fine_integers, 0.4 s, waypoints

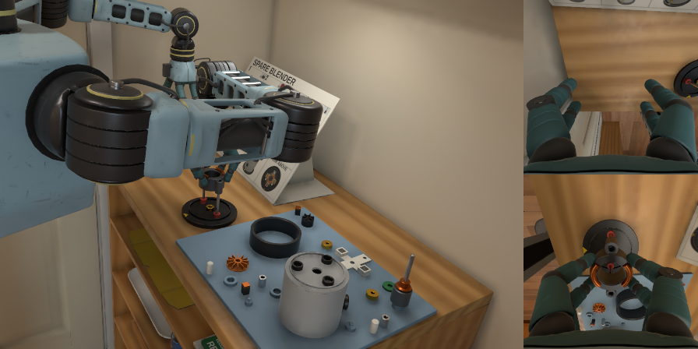R 469 -9 102, 0 -1 -100, 95 -30 0, 38, tips 19 -26 130, 19 28 131, -19 29 131, -19 -27 131. L 584 234 160, 0 0 -100, -31 -95 1, 91, tips 18 53 131, 19 -54 131, -19 -53 131, -19 53 131. Base. Camera -208 -672 577, 71 55 -44, 65 -75 10
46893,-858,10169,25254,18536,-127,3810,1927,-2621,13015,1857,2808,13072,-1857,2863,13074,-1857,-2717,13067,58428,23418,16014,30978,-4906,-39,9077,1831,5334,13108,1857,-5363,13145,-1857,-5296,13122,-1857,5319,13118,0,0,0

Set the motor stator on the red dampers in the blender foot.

46871,-944,5710,25151,18553,-111,2326,1893,-564,12328,2057,-390,11773,-1657,-340,11771,-1657,482,11767,58437,23429,16003,30992,-4909,-46,9091,1828,5334,13106,1857,-5365,13136,-1857,-5265,13156,-1857,5288,13152,8,1,2
